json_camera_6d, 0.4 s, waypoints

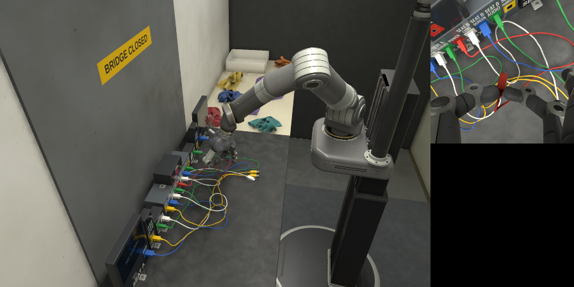R -4 90 1453, -27 75 61, 70 -29 66, 5, tips 0 -17 159, 30 103 172, 0 12 161, -30 102 173. Camera 1047, -3 -82 -58
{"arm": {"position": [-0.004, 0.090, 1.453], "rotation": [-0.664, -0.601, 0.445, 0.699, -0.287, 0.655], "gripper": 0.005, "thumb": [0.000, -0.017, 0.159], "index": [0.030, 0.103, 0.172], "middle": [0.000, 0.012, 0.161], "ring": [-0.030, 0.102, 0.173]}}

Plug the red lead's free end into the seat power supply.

{"arm": {"position": [-0.039, 0.100, 1.435], "rotation": [-0.747, -0.634, 0.200, 0.488, -0.319, 0.813], "gripper": 0.000, "thumb": [0.000, 0.000, 0.147], "index": [0.030, 0.098, 0.174], "middle": [0.000, -0.015, 0.142], "ring": [-0.030, 0.098, 0.174]}}
